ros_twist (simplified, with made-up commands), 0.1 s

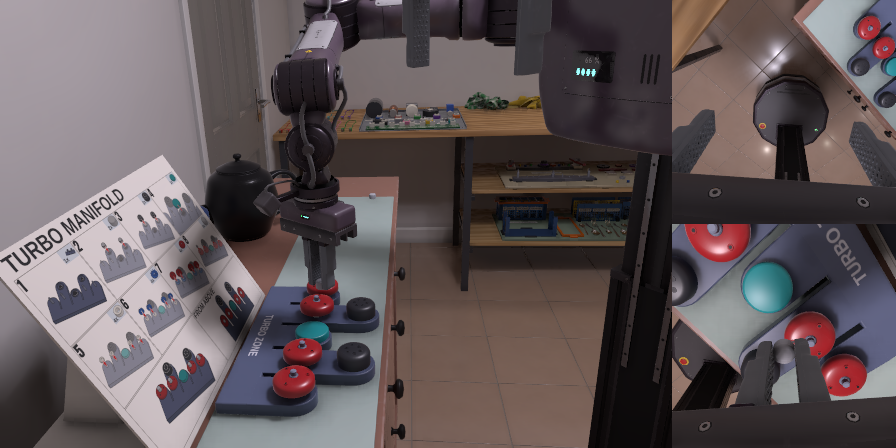R 467 -235 98, -1 0 -100, 26 -97 0, 17. L 506 86 435, 0 0 -100, 0 -100 0, 110. Camera 861 425 475, -51 -79 -35, -83 56 -5

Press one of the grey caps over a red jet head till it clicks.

right_twist: {linear: {x: 0.170, y: 0.173, z: -0.004}, angular: {x: 0.01, y: -0.01, z: -0.05}}
right_gripper: {position: 0.000}
left_twist: {linear: {x: 0.000, y: 0.001, z: 0.000}, angular: {x: 0.00, y: 0.00, z: 0.00}}
left_gripper: {position: 0.110}
